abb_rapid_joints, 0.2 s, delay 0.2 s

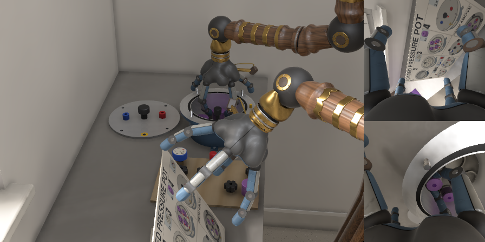R joints 26 -9 22 93 4 -84 -72, 319 -544 51, 0 0 -100, 91 41 0, 163, tips 0 -142 158, 39 0 179, -1 40 179, -140 0 160. L joints 77 48 -131 126 -2 -70 119, 556 149 291, 64 -9 -76, -54 -76 -36, 195, tips 0 110 179, 110 0 179, 0 -110 179, -110 0 179. Torso joints 630. Base. Camera 812 1158 1078, -18 -83 -52, -98 22 -2
T_ROB_R: MoveAbsJ [26.0,-9.0,21.7,92.8,3.5,-84.1,-71.9], vmax, fine, tool0;
T_ROB_R: g_MoveTo 162.6;
T_ROB_R: Set_thumb [0.0,-141.7,157.6];
T_ROB_R: Set_index [39.4,-0.1,179.0];
T_ROB_R: Set_middle [-0.7,40.4,179.0];
T_ROB_R: Set_ring [-140.5,-0.1,160.3];
T_ROB_L: MoveAbsJ [77.4,47.7,-131.3,126.0,-1.7,-69.6,119.4], vmax, fine, tool0;
T_ROB_L: g_MoveTo 195.4;
T_ROB_L: Set_thumb [0.0,109.7,178.8];
T_ROB_L: Set_index [109.8,0.0,178.8];
T_ROB_L: Set_middle [0.0,-109.8,178.8];
T_ROB_L: Set_ring [-109.8,0.0,178.8];
Set_torso [630.4];
Set_base [0.0,0.0,0.0];

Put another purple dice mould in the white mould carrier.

T_ROB_R: MoveAbsJ [26.0,-9.1,21.6,92.7,3.4,-84.0,-71.9], vmax, fine, tool0;
T_ROB_R: g_MoveTo 170.0;
T_ROB_R: Set_index [47.6,-0.2,178.6];
T_ROB_R: Set_middle [-0.1,48.6,178.6];
T_ROB_R: Set_ring [-140.2,0.0,159.9];
T_ROB_L: Set_ring [-109.9,0.0,178.8];
